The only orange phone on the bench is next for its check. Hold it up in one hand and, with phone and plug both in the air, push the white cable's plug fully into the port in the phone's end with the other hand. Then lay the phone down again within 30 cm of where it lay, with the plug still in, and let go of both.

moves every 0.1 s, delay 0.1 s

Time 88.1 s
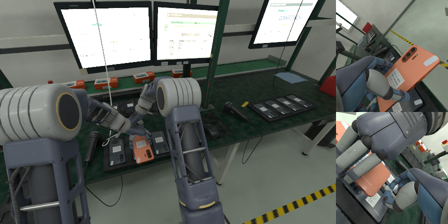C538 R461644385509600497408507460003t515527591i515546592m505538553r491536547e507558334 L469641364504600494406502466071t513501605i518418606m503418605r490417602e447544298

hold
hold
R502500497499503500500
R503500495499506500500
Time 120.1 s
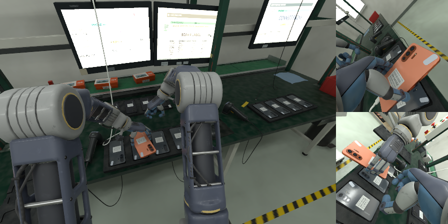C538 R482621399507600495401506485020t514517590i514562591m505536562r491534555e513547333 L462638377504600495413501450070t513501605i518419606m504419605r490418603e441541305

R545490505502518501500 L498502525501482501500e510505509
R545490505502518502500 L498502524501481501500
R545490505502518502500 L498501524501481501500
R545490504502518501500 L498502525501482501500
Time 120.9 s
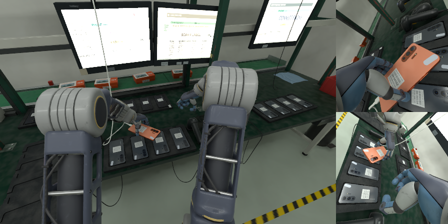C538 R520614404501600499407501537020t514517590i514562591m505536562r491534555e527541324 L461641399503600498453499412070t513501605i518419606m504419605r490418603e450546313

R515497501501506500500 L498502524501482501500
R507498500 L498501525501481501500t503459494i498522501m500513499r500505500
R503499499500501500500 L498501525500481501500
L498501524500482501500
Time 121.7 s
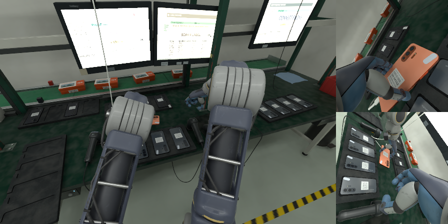C538 R527612405500600500412500547020t514517590i514562591m505536562r491534555e529540322 L459644421501600499506499400070t515501605i517418606m503419605r489419602e473562324

L498517526501483501500
L498525527500484501500
L498530527501485501500
L497531524501487501500t499459494r500505501
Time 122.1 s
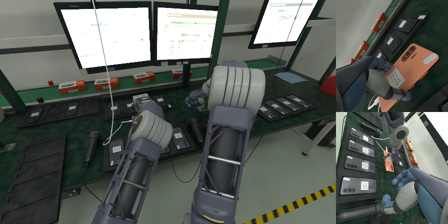C538 R527612405500600500412500547020t514517590i514562591m505536562r491534555e529540322 L458651433499600500531500405070t515501605i517418606m503419605r490419603e482581332

L497528519501490500500
L499523511501493500500
L500517505
L500510502
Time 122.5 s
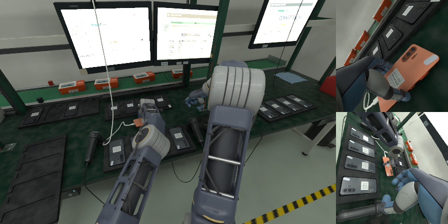C538 R534613402500600500411500545020t514517590i514562591m505536562r491534555e537541320 L464665438498600500547501412070t514501605i517418606m503418605r489418603e488602335

L499506500t499459494
L500504499
hold
hold
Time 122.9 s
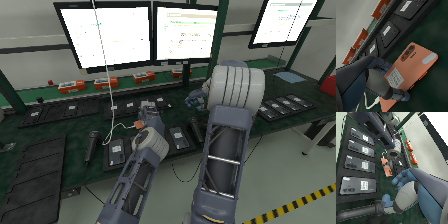C538 R527612405500600500412500547020t514517590i514562591m505536562r491534555e529540322 L458668442498600500546501411070t513501605i517418606m503418605r489418603e479604339

L499500499t499469498i500517502m500510500r501504500
Lt499489501i500506501m500503500r500501500
Lt500501500i500499500m500499500r500499500
Lt500503500i500497499m500497500r500497500
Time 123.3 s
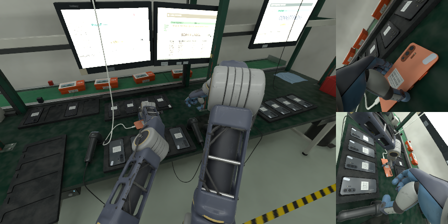C538 R527612405500600500412500547020t514517590i514562591m505536562r491534555e529540322 L457668443498600500546501411071t513501605i517418606m503418605r489418603e479604339

L500500498t500504500i500496499m500495500
Lt500507499i500495499m500492500r500494500
L500500499t500508498m500492500
Lt500507498
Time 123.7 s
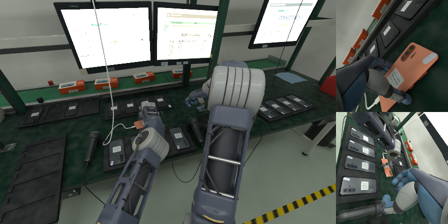C538 R527612405500600500412500547020t514517590i514562591m505536562r491534555e529540322 L457668442498600501546502411081t513507604i518413605m503413605r489414603e479604339

Lm501497500r500499499
Lt499500500
Lt500498501
Lm501500500r500499500
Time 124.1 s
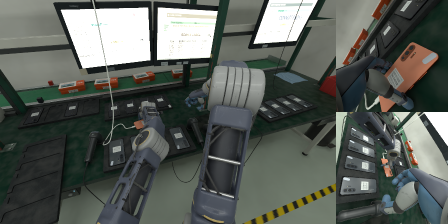C538 R527612405500600500412500547020t514517590i514562591m505536562r491534555e529540322 L457668442498600501546502411081t513513602i518412605m503408605r489411602e479604339

Lm500501500
hold
Lm500502500
hold
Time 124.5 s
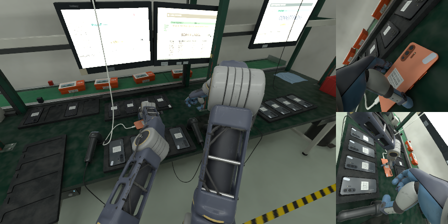C538 R527612405500600500412500547020t514517590i514562591m505536562r491534555e529540322 L457668442498600501546502411081t513511603i518412605m504408605r489410602e479604339

Lm500503500
hold
hold
L500494499
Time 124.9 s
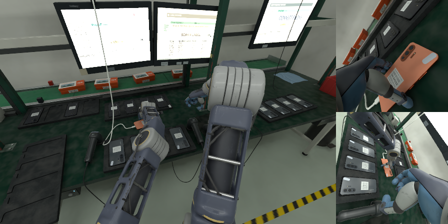C538 R527612405500600500412500547020t514517590i514562591m505536562r491534555e529540322 L457668442498600501546502411081t513511603i518412605m504409605r489410602e479604339

L500487499m500502500
L500477498
L501469496m500500501e505485496
L503462491
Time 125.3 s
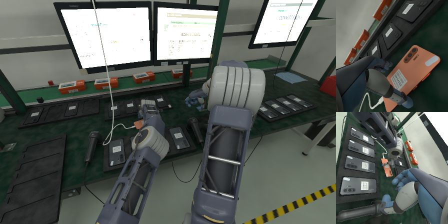C538 R527612405500600500412500547020t514517590i514562591m505536562r491534555e529540322 L457663442498600500546501411081t513511603i518412605m504411605r489410602e480601338

L505459485m500499500
L505457480
L506460479
L505468483
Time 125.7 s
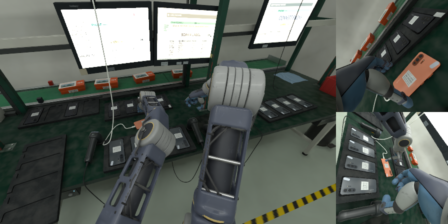C538 R527612405500600500412500547020t514517590i514562591m505536562r491534555e529540322 L459647437498600501545502411081t513511603i517412605m504410605r489410602e485588333

L503479488
L501489493
hold
hold
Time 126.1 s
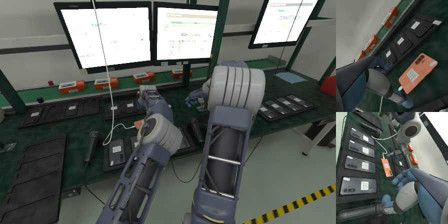C538 R527612405500600500412500547020t514517590i514562591m505536562r491534555e529540322 L461637432498600501545502411081t513511603i517412605m504410605r489410602e488580328

hold
L500499499500499500500
hold
hold
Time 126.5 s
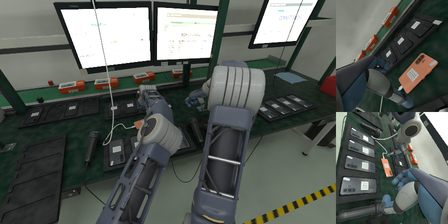C538 R527612405500600500412500547020t514517590i514562591m505536562r491534555e529540322 L461637432498600500546501411081t513511603i517412605m504410605r489410602e488580328

hold
hold
hold
hold
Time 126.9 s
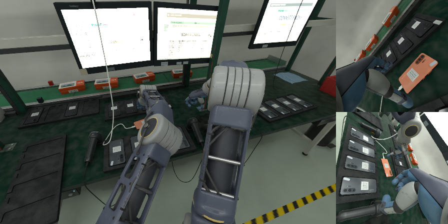C538 R527612405500600500412500547020t514517590i514562591m505536562r491534555e529540322 L461637432498600500546501411081t513511603i517412605m504410605r489410602e489580328

hold
hold
hold
hold
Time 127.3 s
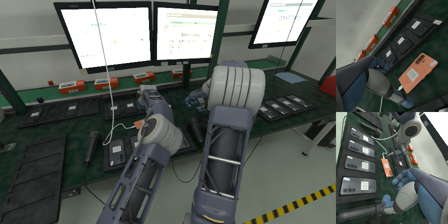C538 R527612405500600500412500547020t514517590i514562591m505536562r491534555e529540322 L461637432498600500546501411081t513511603i517412605m504410605r489410602e489580328

hold
hold
hold
hold
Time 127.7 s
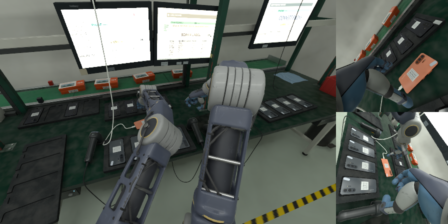C538 R527612405500600500412500547020t514517590i514562591m505536562r491534555e529540322 L461637432498600500546501411081t513511603i517412605m504410605r489410602e489580328

done
